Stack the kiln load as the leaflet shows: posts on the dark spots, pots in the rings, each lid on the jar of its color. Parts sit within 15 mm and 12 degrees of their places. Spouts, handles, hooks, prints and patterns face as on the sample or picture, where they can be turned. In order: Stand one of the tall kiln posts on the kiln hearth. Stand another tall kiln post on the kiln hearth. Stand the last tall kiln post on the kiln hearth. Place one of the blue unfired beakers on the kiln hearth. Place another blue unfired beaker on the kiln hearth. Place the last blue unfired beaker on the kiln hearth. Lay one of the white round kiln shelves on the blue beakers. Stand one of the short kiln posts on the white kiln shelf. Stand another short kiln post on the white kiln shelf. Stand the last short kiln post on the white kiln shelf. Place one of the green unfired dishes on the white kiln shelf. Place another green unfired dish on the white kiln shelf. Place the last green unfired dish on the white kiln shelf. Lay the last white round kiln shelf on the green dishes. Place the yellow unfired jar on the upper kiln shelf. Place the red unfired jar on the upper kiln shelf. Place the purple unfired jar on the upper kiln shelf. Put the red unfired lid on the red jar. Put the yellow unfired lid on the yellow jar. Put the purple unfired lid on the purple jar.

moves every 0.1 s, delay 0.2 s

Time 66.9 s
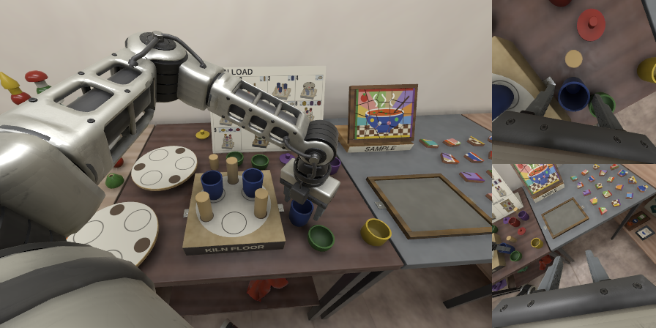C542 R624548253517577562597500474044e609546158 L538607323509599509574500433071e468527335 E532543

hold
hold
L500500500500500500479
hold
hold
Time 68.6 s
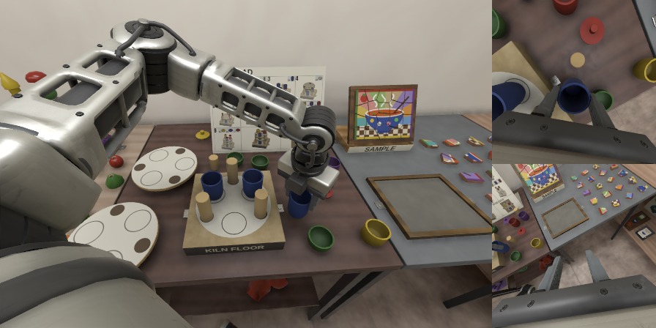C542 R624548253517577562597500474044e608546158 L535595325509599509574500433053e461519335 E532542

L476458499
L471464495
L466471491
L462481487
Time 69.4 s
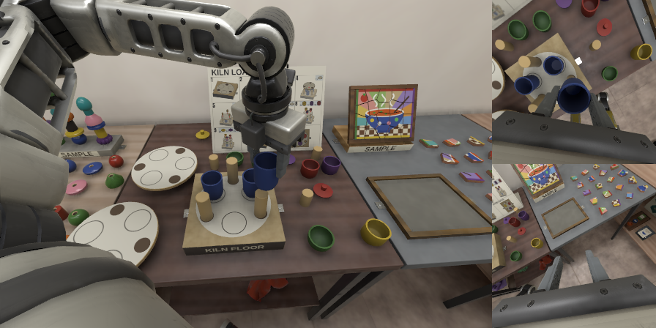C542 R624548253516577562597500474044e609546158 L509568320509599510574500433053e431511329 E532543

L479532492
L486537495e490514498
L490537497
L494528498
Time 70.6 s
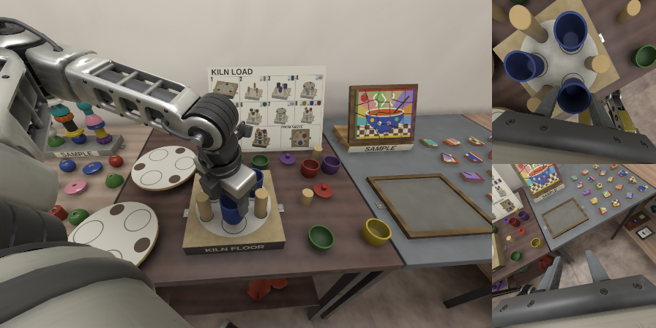C542 R624548253517577562597500474044e609545158 L495591315509599510574500433053e422522327 E532543

L501511501
L501508500500500499500
L500504499
L500501500
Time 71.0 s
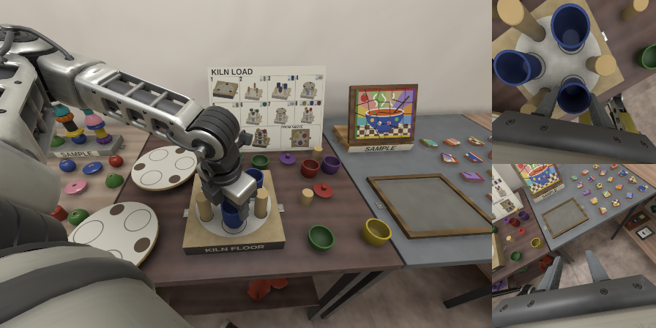C542 R624548253517577562597500474044e609545158 L495596315509599510574500433053e423524328 E532543

hold
L500500500
hold
L500500500500500500518
L500500500
hold
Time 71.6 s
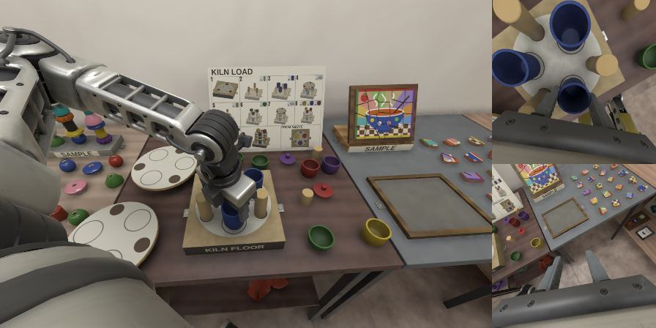C542 R624548253517577562597500474044e609545158 L495596315509599510574500433053e423524328 E532543

hold
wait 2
R495502504500500500490 L500493500
R489504509 L499485501
R479508517500500501500 L495476508
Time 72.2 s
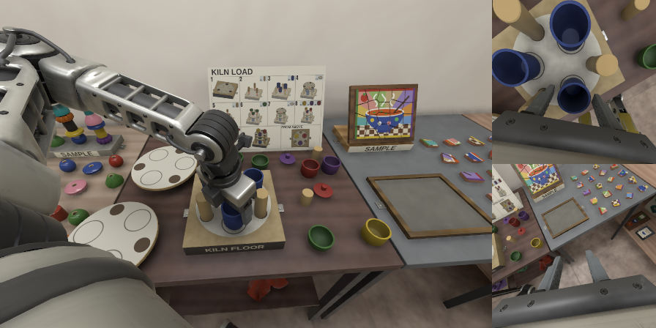C542 R624548253517576562597500474044e609545159 L495596315509599510574500433071e422524328 E532543

R470512525500500502500 L489471517
R463515530499499503500 L481471528502499499500
R460516532499499505500 L474474535504498497500
R459517531499499508500 L468476536508496494500
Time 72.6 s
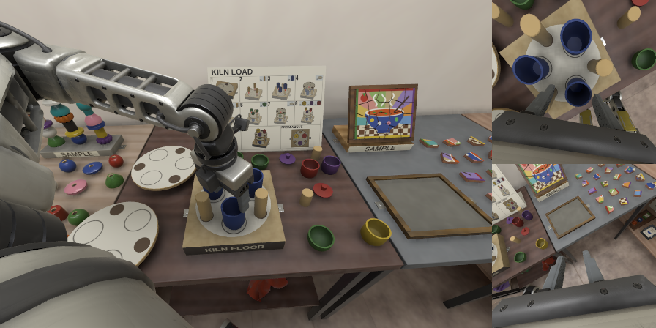C542 R613552262515577562597502474034e613536163 L492585321510599510574500433071e413523322 E532543

R457517530499498510500 L465476534512495492500
R455517528499498511500 L463475530514494491500
R454518526499498512500e509470540 L461475527514494491500
R452518523498498513500e506473543 L459475525514494491500e476532453
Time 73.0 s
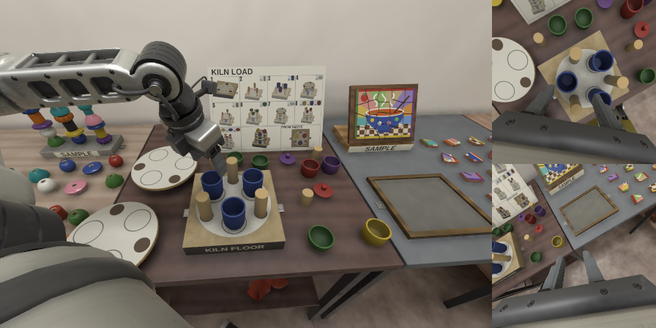C542 R595560275504579561596513476034e619521177 L478574336519595524578500438071e396532306 E532542

R451517520498498514500e504479545 L458474522514493491500e482535455
R450518517499498513500e502486545 L456475517513493491500e488535456
R449518514499498513500e500491546 L455475513512494492500e493532459
R448517512498498513500e498497547 L456478507508496495500e498525468
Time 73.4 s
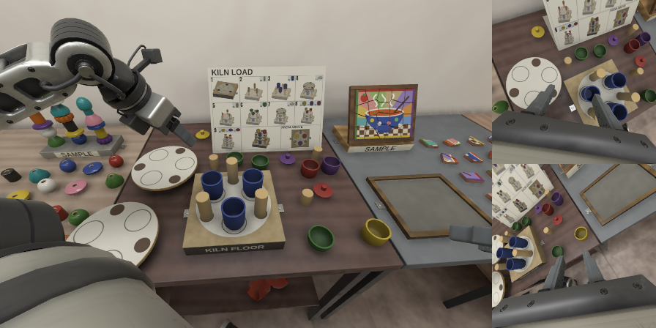C542 R574568285487580558593531478034e621512197 L460563346528584546584501446071e387547285 E532542

R448517511498498513500e497504547 L460481502504498497500e501517478
R449517511499498514500e495511547 L472487501502499499500e500510488
R449517511499498514500e494518546 L483492502
R449517511498497513500e490526547 L493497502
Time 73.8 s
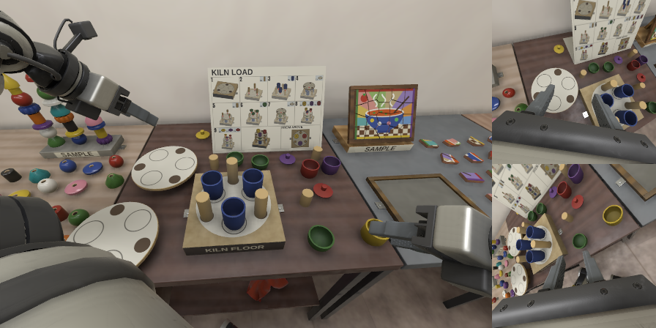C542 R551576290470578555586548480034e620512218 L442554349532577556587500450071e386555275 E532543

R448516511498498513500e488532545 L498500501
R448516510499498513500e486537541
R449516510499498513500e484543536
R449516509499498513500e479547532
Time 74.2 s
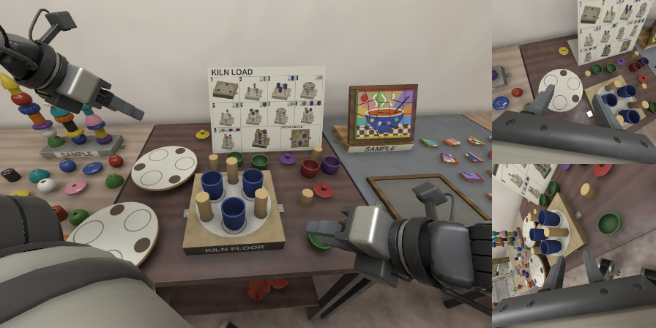C542 R528584295453572551575563481034e615525238 L439552350532577556587500451071e386555274 E532543

R449517507499499513500e478547527
R449516504499499513500e475548522
R449516501499498513500e472551516
R449515498499498513500e470552510
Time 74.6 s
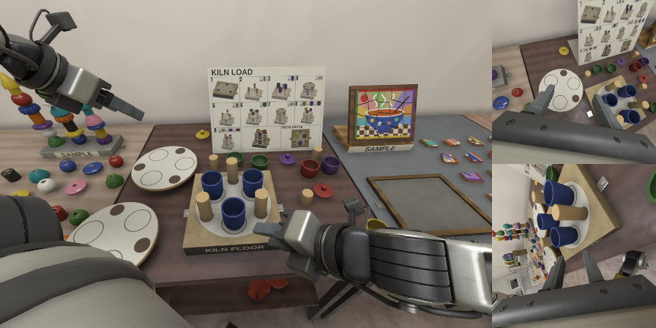C542 R505591298438562548562576481034e605546251 L439552350531577556587500451071e386555275 E532542

R449516494498499512500e467556502
R450516491499499511500e464560493
R451516488499499509500e460561485 L500500500
R452516488499499507500e455557480
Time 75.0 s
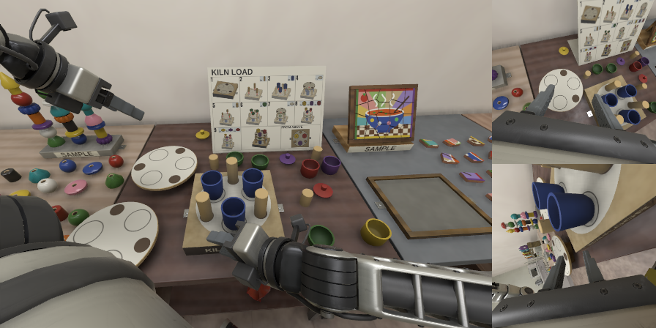C542 R482598296426550544546586480034e590570253 L439552350531577556587500451071e386555275 E532542

R452516488500500505500e452549478
R455517489500500503500e453537480
R460516491
R472513496e469516489
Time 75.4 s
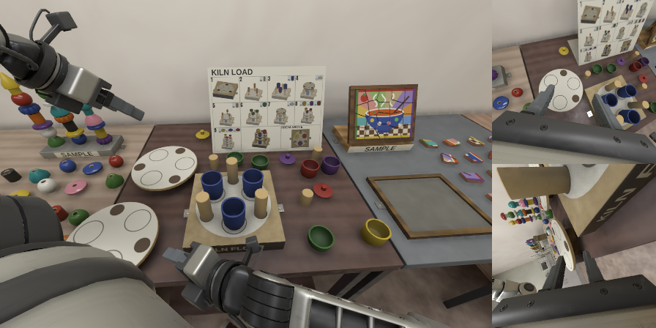C542 R460605290420543543538590480034e570591244 L439552350531577556587500451071e386555275 E532543

R483510500e479511489
R493505501
hold
R500500500
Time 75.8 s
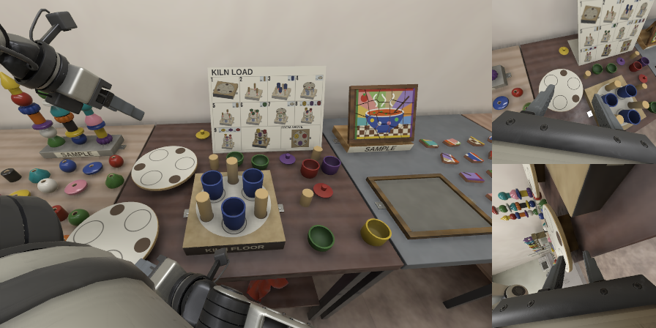C542 R449610289420543542537591480034e560596241 L439552350532577556587500451071e386555275 E532543

hold
R499500500
R495500502
R491500505
R487500507
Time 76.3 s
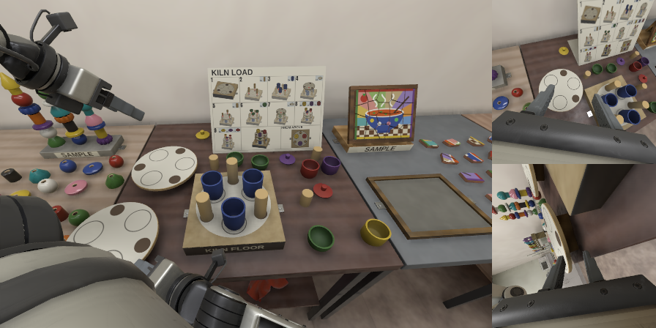C542 R448610289420542543537591480034e559596241 L439552350531577556587500451071e386555275 E532543

R486500508
R488500507
R491500505
R494500503
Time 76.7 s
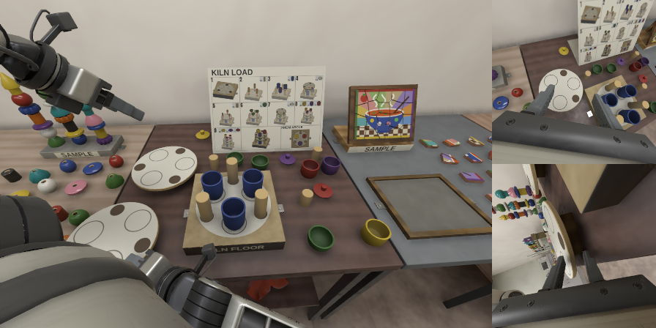C542 R442610293420542543537591480034e553595243 L439552350531577556587500451071e386555275 E532543

R497500501
R499500500
hold
hold
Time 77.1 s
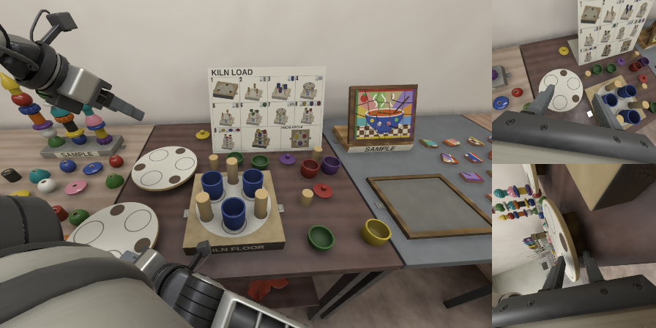C542 R441610293420542543537591480034e551595243 L439552350532577556587500451071e386555275 E532543

R500500500500500500466
hold
hold
hold
R501505500499500498500
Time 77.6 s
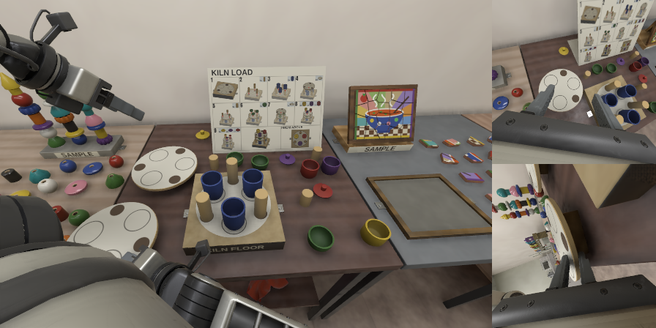C542 R440609294419540543536591481018e551595243 L439552350531577556587500451071e386555275 E532542

hold
hold
R501503500499500499500
R501499500501499501500
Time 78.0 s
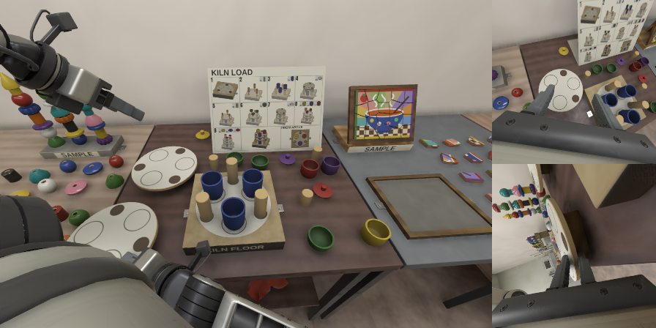C542 R440609294419539543535592482018e551595243 L439552350531577556587500451071e386555275 E532543

R501492501503499505500e503504494
R502486501504498509500e505505492
R504481502505497512500e507505492
R506478502506498514500e508504493
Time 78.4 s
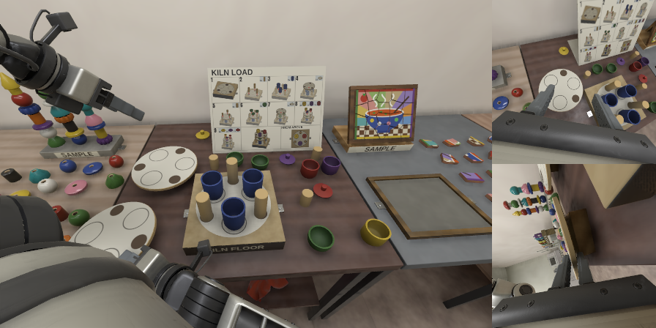C542 R440603294413524543522597490010e553597240 L439552350532577556587500451071e386555275 E532542

R505472502507499516500e506503494
R505466502507500516500e504502494
R511465504505502511500e503504491
R518464506503503505500e503506487
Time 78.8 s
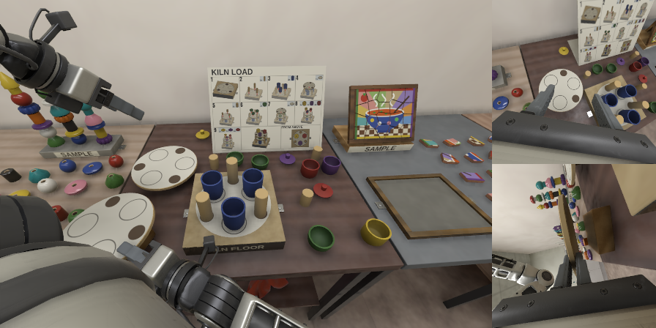C542 R443594295410505543504600498009e556598237 L439552350532577556587500451071e386555275 E532543

R528470508502504503500e507506485
R536476511502505503500
R542484514502507502500
R544488515501507502500
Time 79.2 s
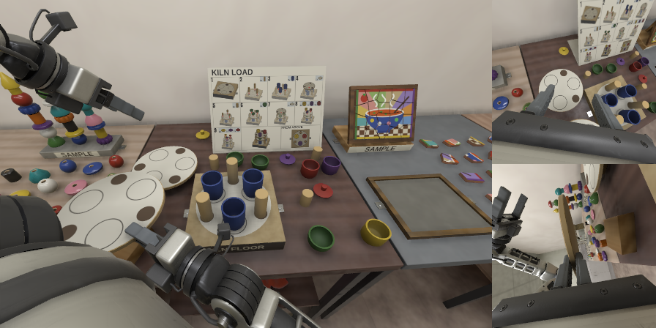C542 R455582298413502549501600499009e560600231 L439552350532577556587500451071e386555275 E532542

R544493515501507502500
R545494516502507502500
R546497515502507502500e532492494
R546497515502507502500e533490494
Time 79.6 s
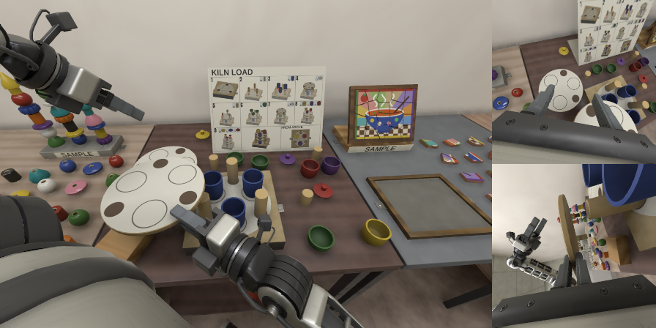C542 R474579305418501558501600499009e571600227 L439552350532577556587500451071e386555274 E532543

R546497515502507501500e533488495
R545498515501506501500e534484497
R541503513e537477501
R535506512502501501500e538471505
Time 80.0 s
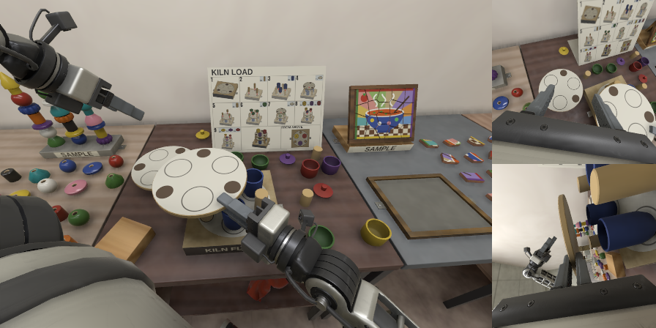C542 R495578311425501566501600499009e585594225 L439552350532577556587500451071e386555275 E532543

R524509509e527476506
R513508504e515486504
R504505501501501501500e507494502
Re502497501
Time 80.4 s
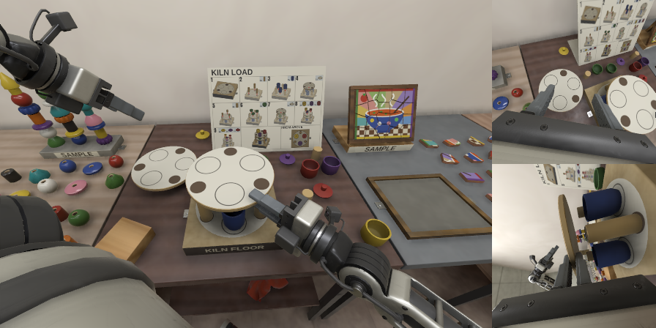C542 R506582314425501566501600499009e598584226 L439552350531577556587500451071e386555275 E532542

R499497499
hold
R500499500502500502500
R499502500503499502500
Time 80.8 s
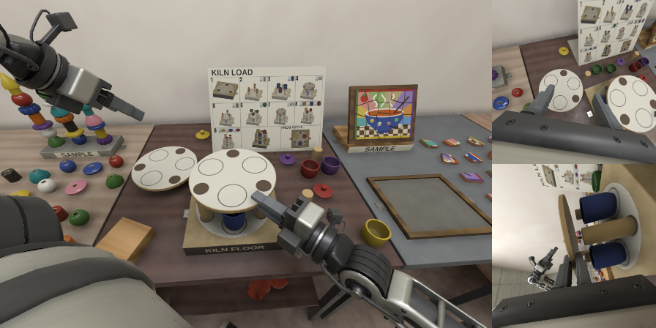C542 R506583315426502567501600499009e598584227 L439553350532577556587500451071e386555274 E532542

R498505500503499503500
R499507500503499503500
R499506499503499503500
R500504500502499502500
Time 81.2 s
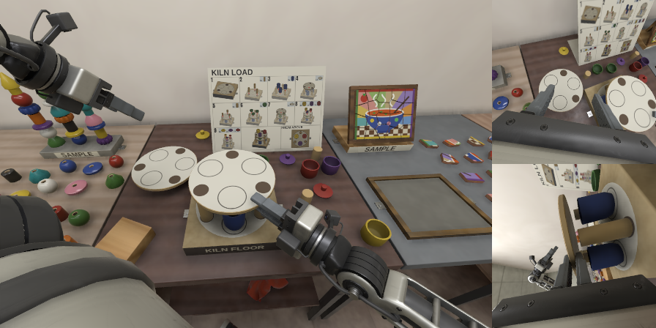C542 R506585315425498566499600501009e599582229 L439553350531577556587500451071e386555274 E532543

R500503500e504493506
R500501500e503495505
R500500500502500501500e501499502
R500500499
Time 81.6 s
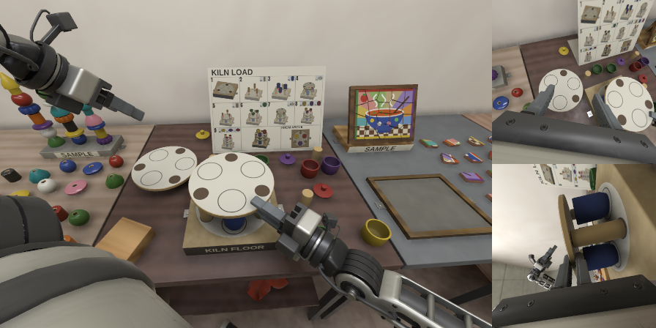C542 R506587315424497565498600502010e601579231 L439552350531577556587500451071e386555275 E532543

hold
R500500499501500502500
hold
R500500500
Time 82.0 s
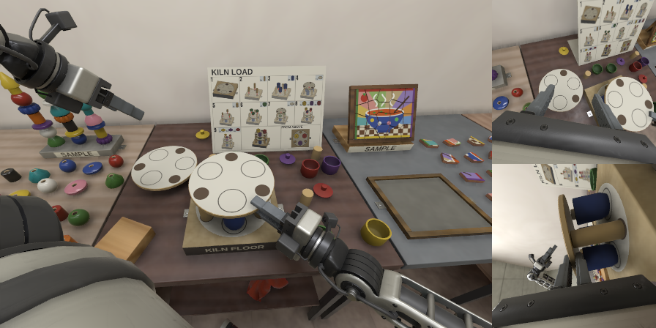C542 R506587315424496565498600503009e601579231 L439552350532577556587500451071e386555275 E532543

R500501500500500500510
hold
hold
hold
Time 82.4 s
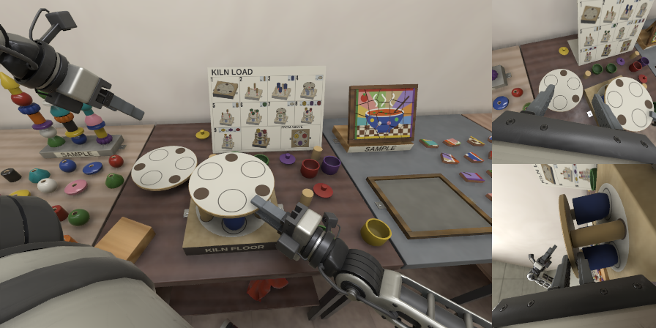C542 R506587315424497565498600503020e601579231 L439552350532577556587500451071e386555275 E532543

hold
hold
R505499496 L503504502500500500473
R511498491 L508509506
R519492484500500499500 L515517510499500500500
